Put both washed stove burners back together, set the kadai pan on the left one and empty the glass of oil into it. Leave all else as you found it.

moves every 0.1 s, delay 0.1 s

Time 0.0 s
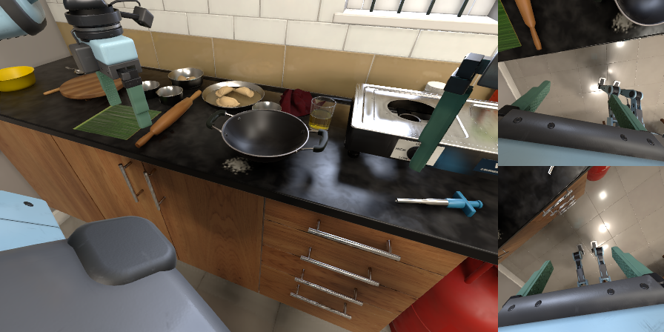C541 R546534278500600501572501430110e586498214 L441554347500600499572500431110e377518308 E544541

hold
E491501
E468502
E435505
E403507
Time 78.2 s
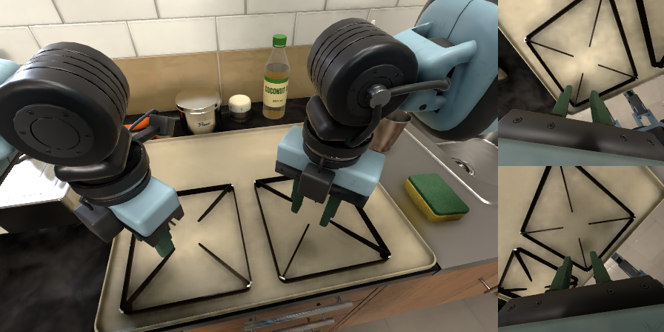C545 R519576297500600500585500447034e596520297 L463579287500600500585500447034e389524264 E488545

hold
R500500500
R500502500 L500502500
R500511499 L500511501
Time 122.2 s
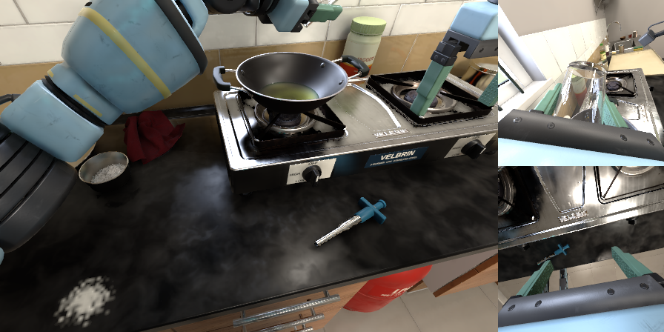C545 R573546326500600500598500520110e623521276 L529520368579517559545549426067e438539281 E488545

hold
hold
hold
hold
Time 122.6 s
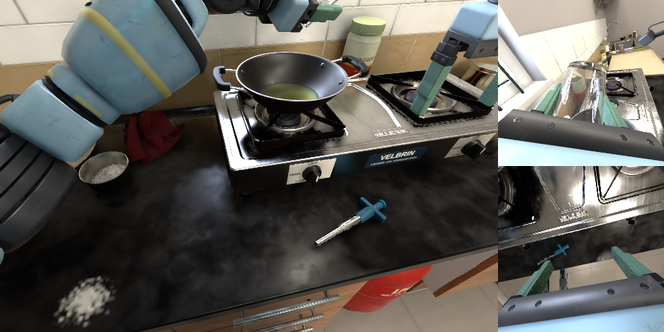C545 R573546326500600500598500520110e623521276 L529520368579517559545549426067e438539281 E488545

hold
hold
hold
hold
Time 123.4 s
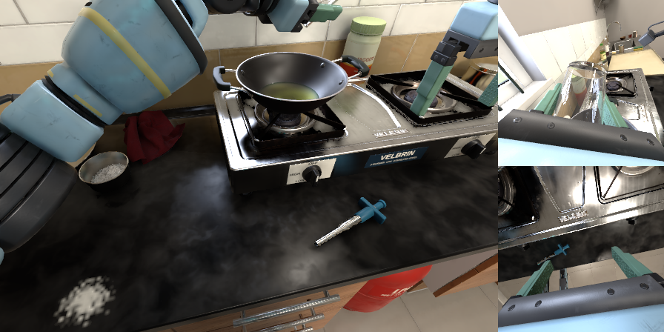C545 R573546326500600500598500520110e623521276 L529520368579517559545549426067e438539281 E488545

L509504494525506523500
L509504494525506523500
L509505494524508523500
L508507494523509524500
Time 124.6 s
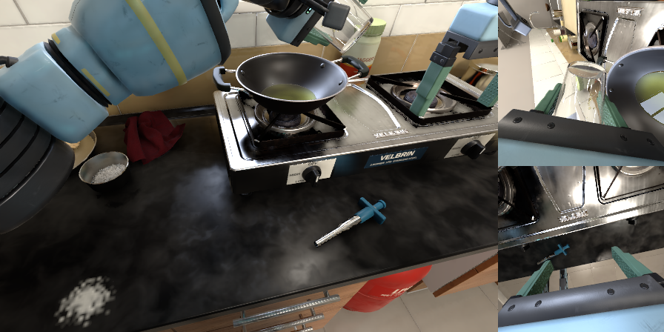C545 R573546326500600500598500520110e623521276 L537528361573540555444581516067e442530281 E488545

L497507496520515523500
L494507497519515523500
L486506497517513521500
L477505496514511518500e479494499
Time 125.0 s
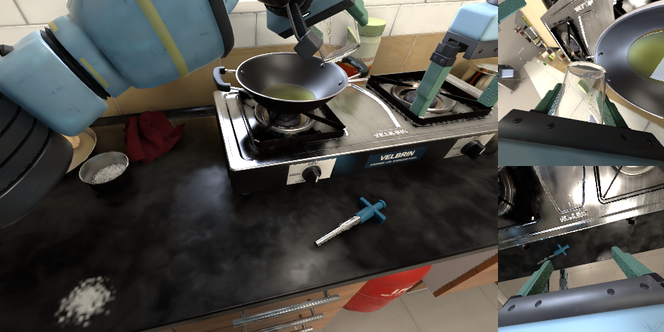C545 R573546326500600500598500520110e623521276 L535531359570550552428547551067e443528280 E488545

L463503495509506512500
L452502494505501507500
L447502493504498506500
L447502493503498506500e451499490
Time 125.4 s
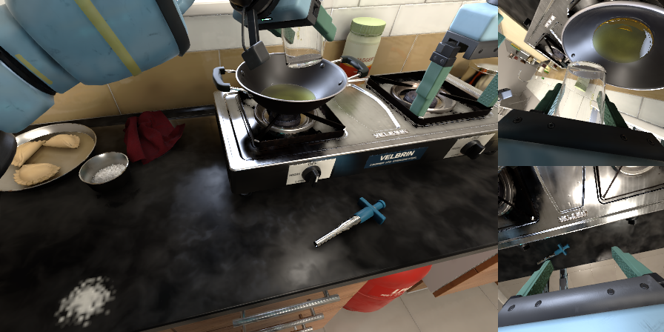C545 R573546326500600500598500520110e623521276 L520533357564555554427523564067e428527280 E488545

L447502493503499506500
L447501493503499505500
L447502494503498505500
L446502494503498506500
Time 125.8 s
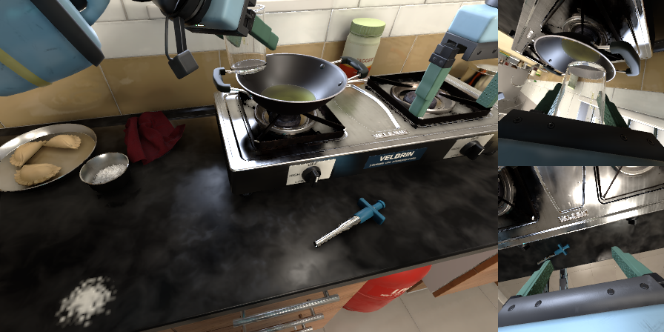C545 R573547326500600500598500520110e623522276 L496534354558557558424513563067e408528275 E488545

L448505494503499506500e463502482
L451511494503499506500e465504480
Re500498499 L460525495502499504500
L472539497501499502500
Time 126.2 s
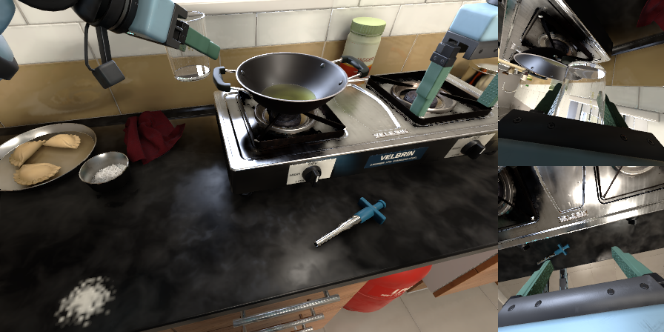C545 R573546325500600500598500520110e623521276 L473536352552559563422503562067e391529267 E488545

L486548499
L496552500
L500551501500500501500
L500548501
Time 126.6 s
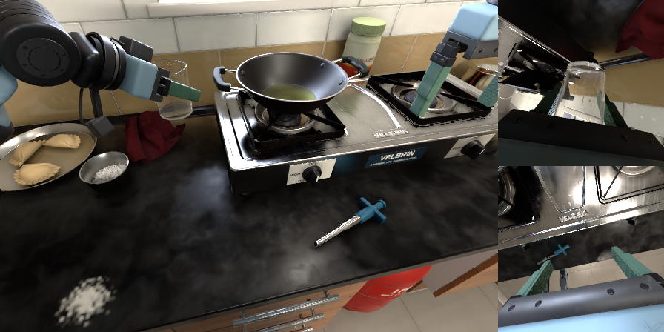C545 R573546326500600500598500520110e623521275 L466557351550559563421501561067e384540263 E488545

L500545500
L500543500
L500539500e500518497
L500534500e500514497
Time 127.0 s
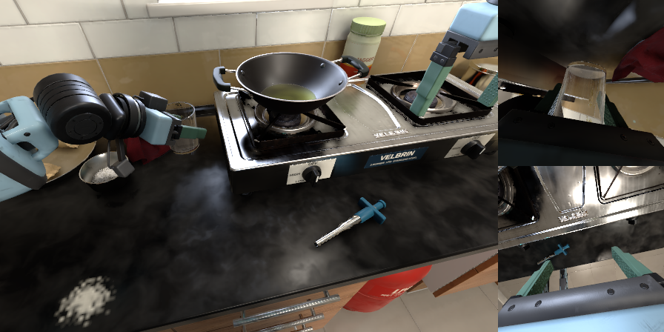C545 R573546326500600500598500520110e623521275 L466577351550559564421500562067e384551262 E488545

L499524500
L500515500500500500529
L500507500
hold
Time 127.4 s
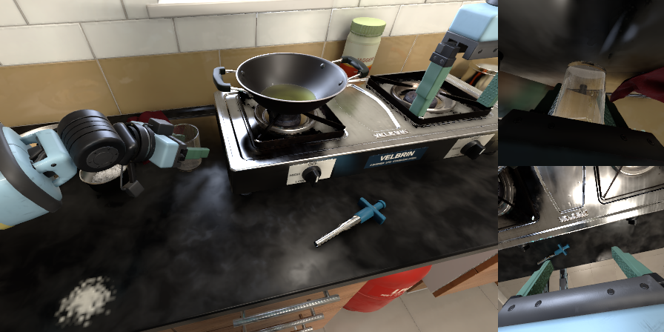C545 R573546326500600500598500520110e623521275 L466589351550559564421500562073e384556261 E488545

hold
hold
L500500500
hold
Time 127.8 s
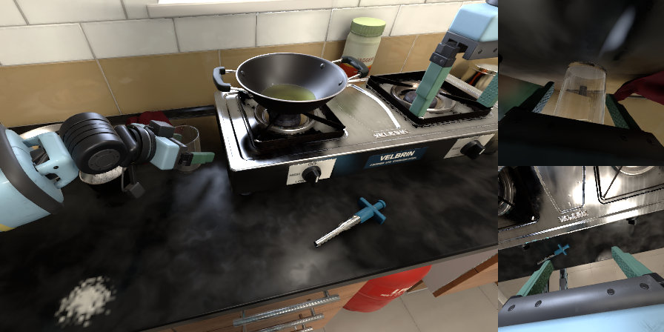C545 R573546326500600500598500520110e623521276 L466589351550559564421500562096e384556261 E488545

hold
L492490490
L484481479
L481477475
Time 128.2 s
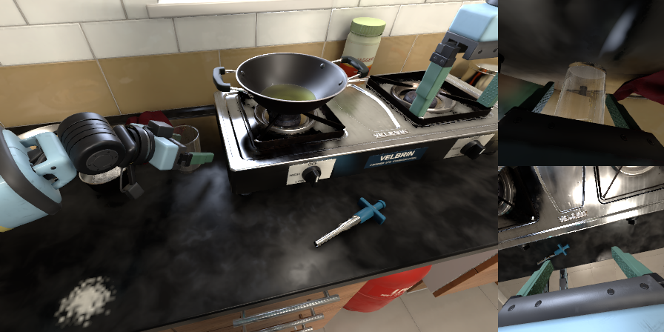C545 R573546326500600500598500520110e623521275 L464588349550559564421500562096e382555259 E488545

L483478475500500500514
L485474475
L488471474
L491468472
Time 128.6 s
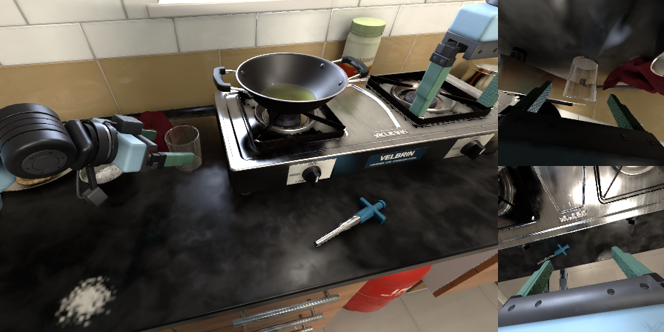C545 R573546326500600500598500520110e623521275 L457577338549559564421500561110e373550250 E488545

L495465472
L496465472
L497467474
L498480484
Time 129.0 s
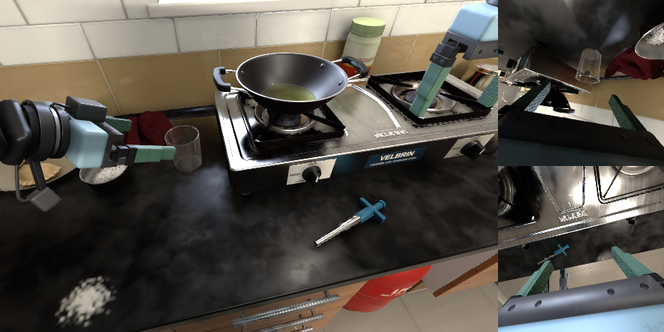C545 R573546326500600500598500520110e623521276 L453562326549559564421500561110e367543243 E488545

L499493495
L500500500
hold
hold
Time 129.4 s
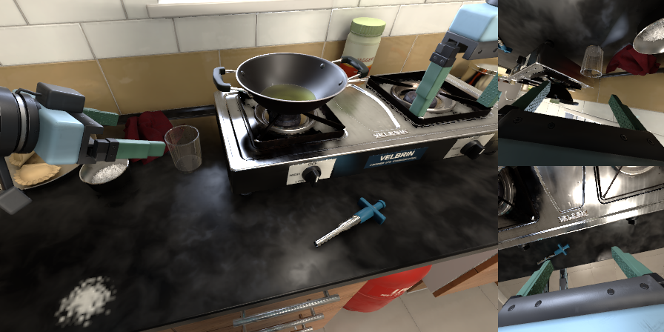C545 R573546326500600500598500520110e623521275 L453556322550559564421500561110e365541241 E488545

hold
hold
hold
hold
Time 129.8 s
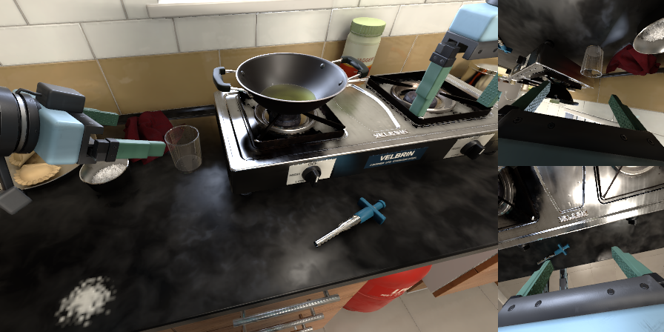C545 R573546326500600500598500520110e623521276 L453556322550559564421500561110e365541241 E488545

hold
hold
hold
hold
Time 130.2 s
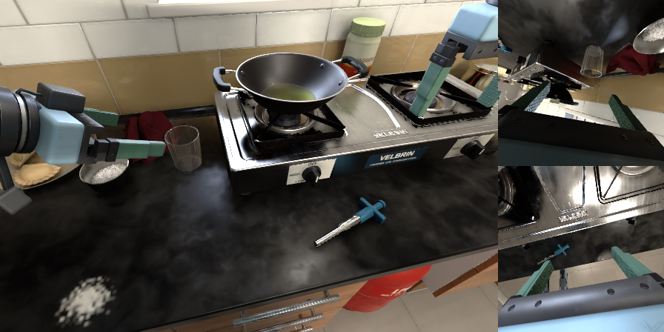C545 R573546326500600500598500520110e623521276 L453556322550559564421500561110e365541241 E488545

hold
hold
hold
hold
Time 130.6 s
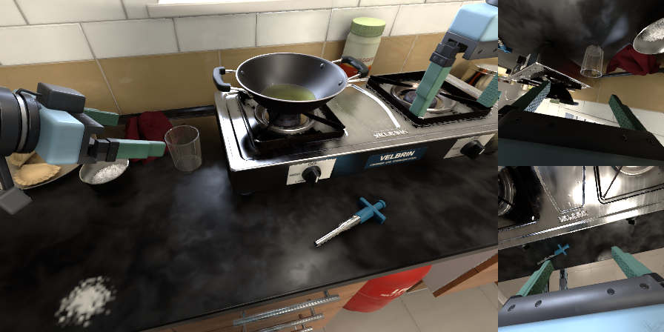C545 R573546326500600500598500520110e623521276 L453556322550559564421500561110e365541241 E488545

done
